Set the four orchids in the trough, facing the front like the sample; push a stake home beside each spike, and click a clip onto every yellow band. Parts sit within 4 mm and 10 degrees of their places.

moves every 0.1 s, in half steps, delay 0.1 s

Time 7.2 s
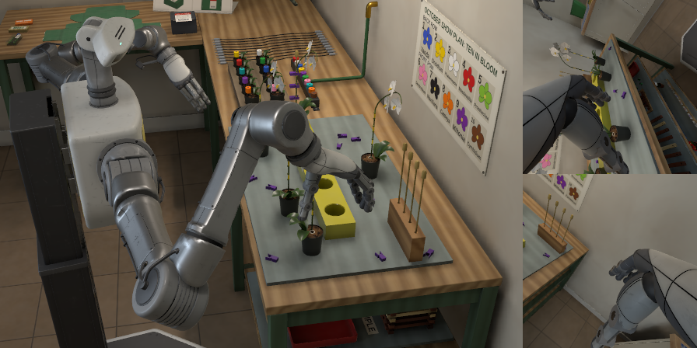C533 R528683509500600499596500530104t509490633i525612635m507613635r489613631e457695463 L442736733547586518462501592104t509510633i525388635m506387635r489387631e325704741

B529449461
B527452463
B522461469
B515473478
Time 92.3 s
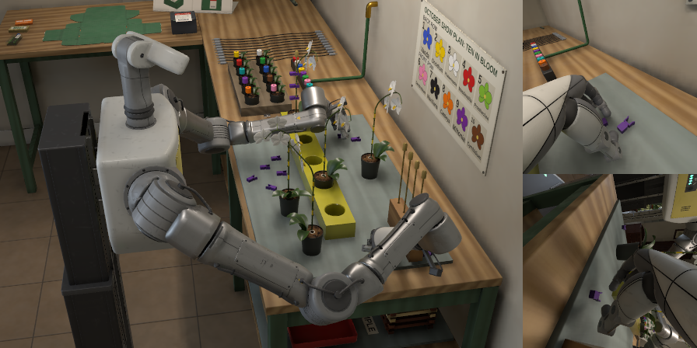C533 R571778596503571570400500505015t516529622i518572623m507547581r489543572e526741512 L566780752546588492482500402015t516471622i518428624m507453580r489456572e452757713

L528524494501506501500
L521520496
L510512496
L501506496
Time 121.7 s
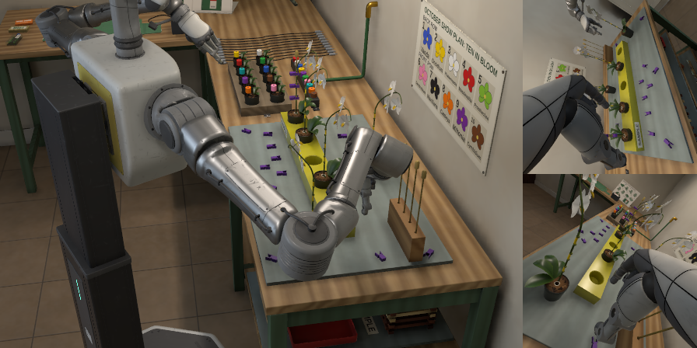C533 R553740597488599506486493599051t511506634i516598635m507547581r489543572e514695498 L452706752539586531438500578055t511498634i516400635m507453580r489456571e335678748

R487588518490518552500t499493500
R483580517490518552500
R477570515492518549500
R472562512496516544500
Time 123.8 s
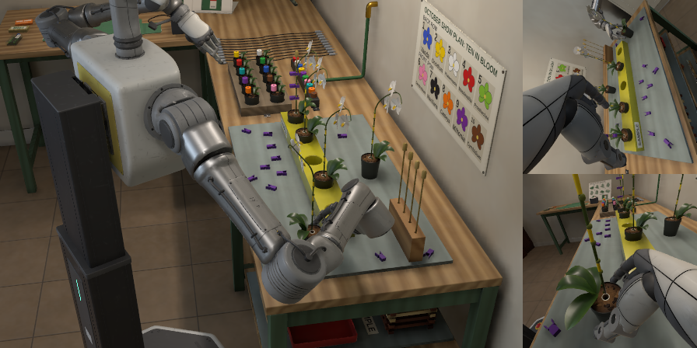C533 R526771605434575509513500599052t511504634i516597636m507547581r489543572e508717506 L452706752539586531438500578055t511498634i516400635m507453580r489456571e335678748

Rt500502500i500498500
Rt500496500i500504500m500500501r500500501
Rt501502498i500501499
R496500499t501503497i500498498
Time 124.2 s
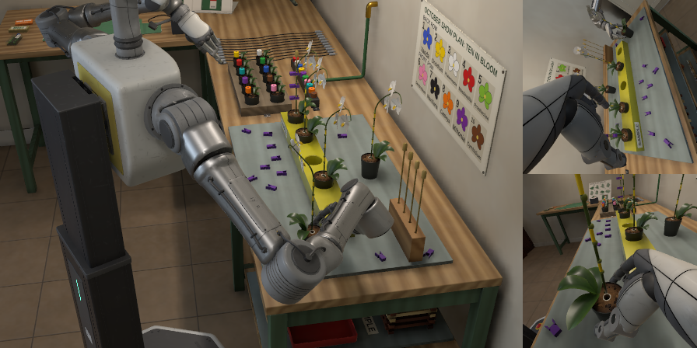C533 R526771605434575509513500599048t511507634i516595636m507547580r489543571e508717506 L452706752539586531438500578055t511498634i516400635m507453580r489456571e335678748

R494500498t501504496i500497497
Rt501505495i500495495
Rt501505495i500495495
Rt501504495i500495495
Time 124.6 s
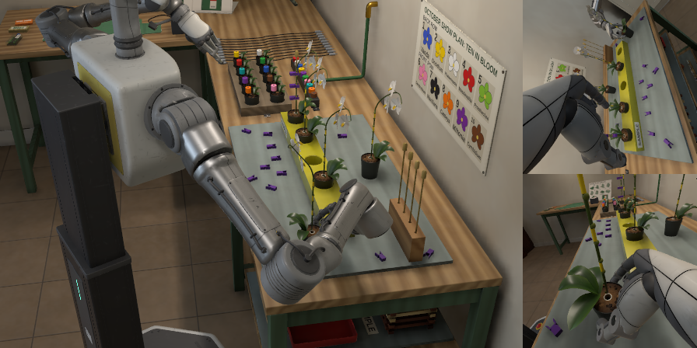C533 R525771605434575509513500599039t513513629i516590632m507547580r489543571e508717505 L452706752539586531438500578055t511498634i516400635m507453580r489456571e335678748

Rt501504495i500495495
Rt501503496i500501500
Rt500502502i500498501
Rt500504503i501493500m500500498r500500498
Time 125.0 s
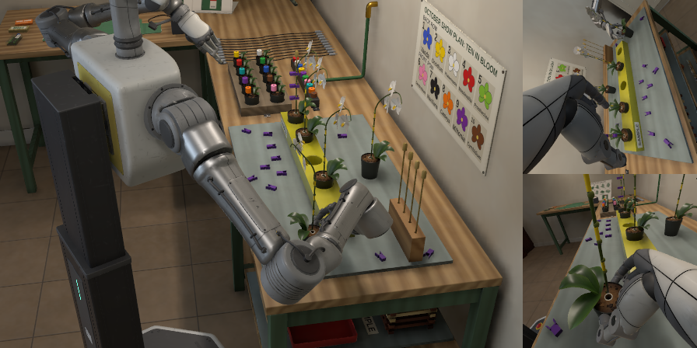C533 R525771605434575509513500599035t514517623i516589628m507547580r489543571e508717505 L452706752539586531438500578055t511498634i516400635m507453580r489456571e335678748

Rt500508502i502487498m500500496r500500497
Rt500511500i501488498r500500497
Rt501511498i501489497m500500497r500500497
Rt501511498m500500497r500500497
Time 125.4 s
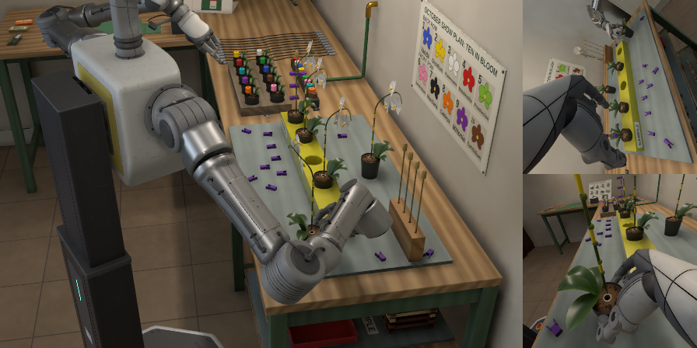C533 R525771605434575509513500599033t514517627i517585628m507547576r489543568e508717505 L452706752539586531438500578055t511498634i516400635m507453580r489456571e335678748

Rt500511498m500500497r500500497
R498498499502502501500t500511498i501489498m500500497r500500497
R498498499502510501500t500511498m500500497r500501497
R498496496500518500500t500511498m500500497r500501497
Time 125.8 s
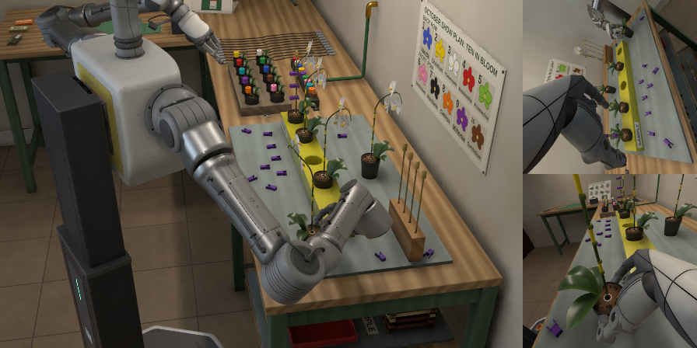C533 R525771605434574510515500599033t514517626i516585627m507547573r489544564e508717505 L452706752539586531438500578055t511498634i516400635m507453580r489456571e335678748

R497494493500528500500t500511498m500500497r500501497
R497494493500538500500t500511498m500501497r500501498
R497496493500542500500t500511498
R495500494500544500500t500511499m500501498r500502499
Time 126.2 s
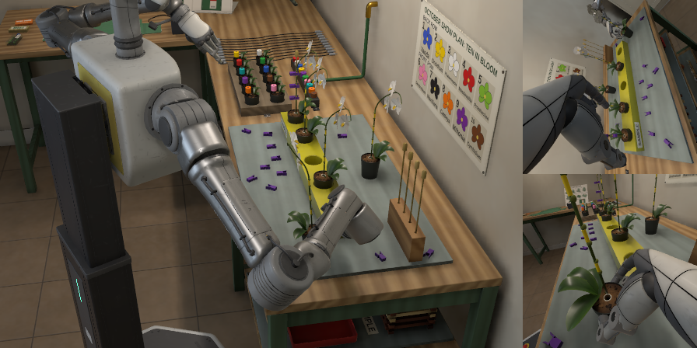C533 R525770604437574524536500593034t514517626i516585627m507548569r489545561e502715499 L452706752539586531438500579055t511498634i516400635m507453580r489456571e335678748

R496500495501544498500t500511499m500501499
R496500495501544498500t500511499
R495498497500544500500t500511498
R493498495500544500500t500511498e414542490
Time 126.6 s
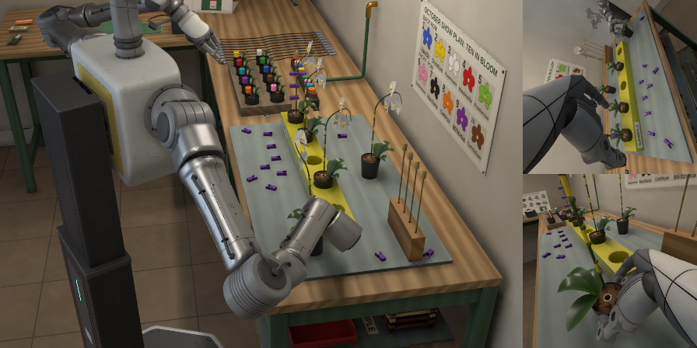C533 R526771604448574542563500577034t514517626i516585627m507549568r489547560e491714492 L452706752539586531438500578055t511498634i516400635m507453580r489456571e335678748

R495498497501542498500t500511498e396564504
R494500498501544498500t500511498
R494500498500544500500t500511498
R494500498500544500500t500511498
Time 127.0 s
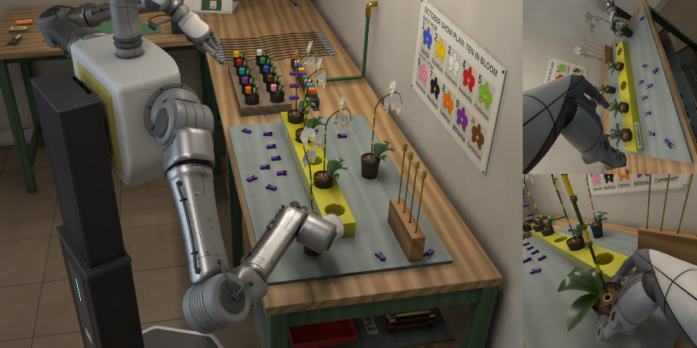C533 R525770604466574557586500551034t514517626i516586627m507549568r489547560e465729494 L452706752539586531438500578055t511498634i516400635m507453580r489456571e335678748

R495500497501544498500t500511498
R495500497500546500500t500511498
R496500499500546500500t500511498
R496500499500544500500t500511499
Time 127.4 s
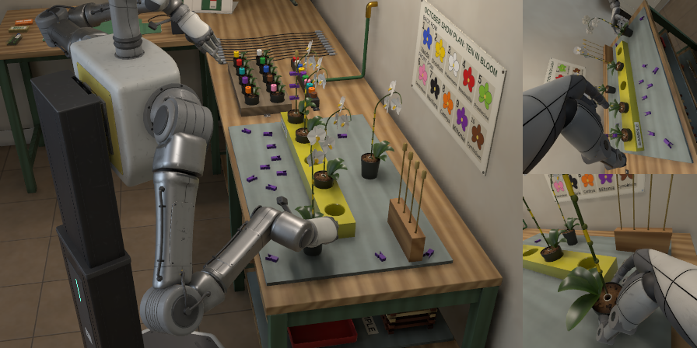C533 R526770604486574566598500521034t514517626i516586627m507549568r489547560e440744509 L452706752539586531438500578055t511498634i516400635m507453580r489456571e335678748

R494504498500542500500t500510499
R496504499500538500500t500511498
R494506501500530500500t500511498e436524582
R496506499500522500500t500511498e460512553
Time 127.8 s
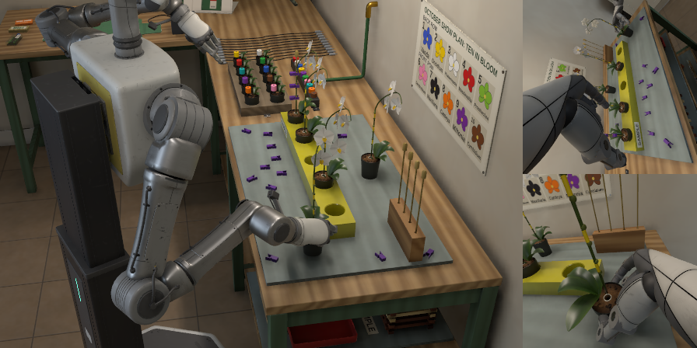C533 R525771604504574567600500495034t514517626i516586627m507549568r489547560e423751528 L452706753539586531438500578055t511498634i516400635m507453580r489456571e335678748

R498504499t499511498
Rt499511499i501489499
R500500500500500500500t499511499
Rt499511499
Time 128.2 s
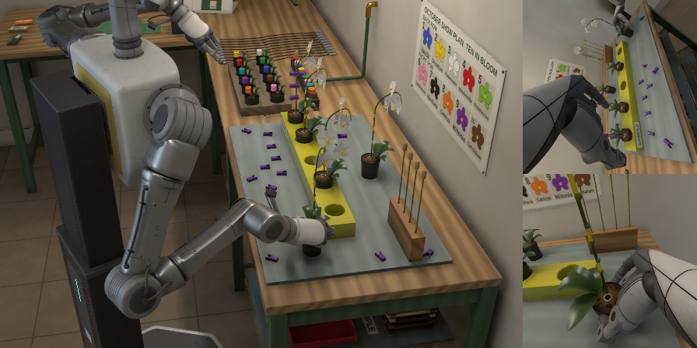C533 R525771604507574567599500490034t514517626i516586628m507549568r489547560e421752531 L452706752539586531438500578055t511498634i516400635m507453580r489456571e335678748

Rt499511498
Rt500508499i501492499
Rt500503500i500497500e505498493
Rt500499500i500500501e508496486
